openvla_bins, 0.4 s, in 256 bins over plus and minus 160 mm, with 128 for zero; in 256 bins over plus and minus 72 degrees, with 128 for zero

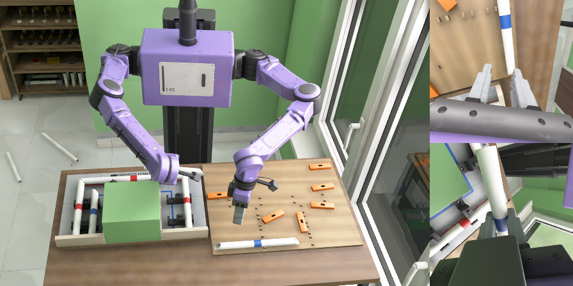R -136 87 1603, 3 7 100, 8 -99 6, 21. L 76 232 1547, -10 85 52, -22 49 -84, 33. Base. Camera 1349, 4 -72 -69

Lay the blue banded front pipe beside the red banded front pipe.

130 137 122 118 94 91 0 151 166 139 143 112 112 90 128 128 128
